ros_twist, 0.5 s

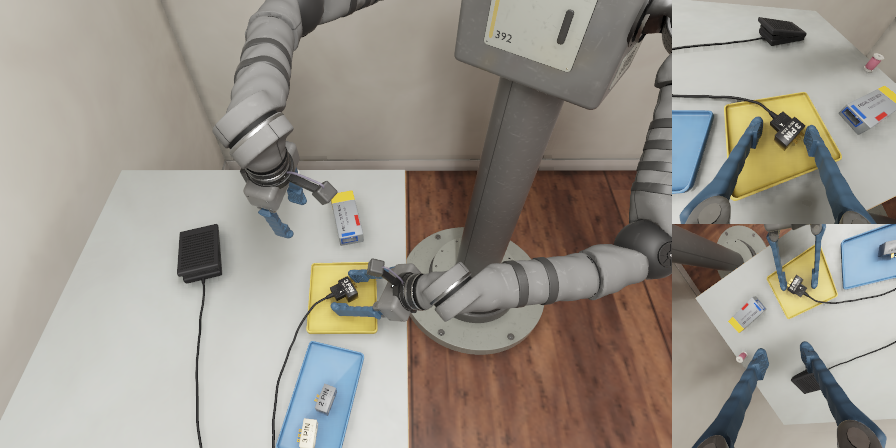R 629 -148 1027, -17 -14 -97, 92 34 -21, 51. L 610 -47 824, 20 -77 -61, -97 -26 0, 65. Camera 907 273 1646, -40 -44 -80, -65 75 -9

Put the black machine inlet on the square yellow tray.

right_twist: {linear: {x: 0.000, y: 0.000, z: 0.000}, angular: {x: 0.00, y: 0.00, z: 0.00}}
right_gripper: {position: 0.051}
left_twist: {linear: {x: -0.023, y: 0.043, z: 0.139}, angular: {x: 0.00, y: 0.00, z: 0.00}}
left_gripper: {position: 0.065}
